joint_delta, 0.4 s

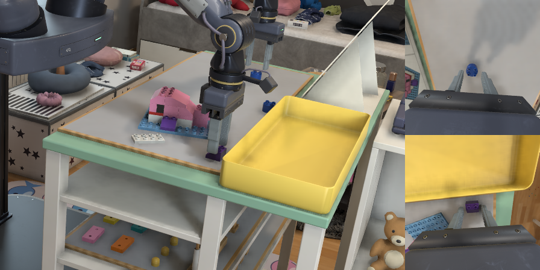R joints -3 67 -21 55 -2 57 -3, 636 -271 39, 0 0 -100, -2 -100 0, 42. L joints 31 52 26 82 -50 55 -79, 538 308 57, 0 0 -100, -99 10 0, 42. Torso joints 534. Base. Camera 1007 -1461 545, -30 88 -37, 92 36 12

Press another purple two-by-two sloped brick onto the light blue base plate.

R506514502495501491499460 B500500500
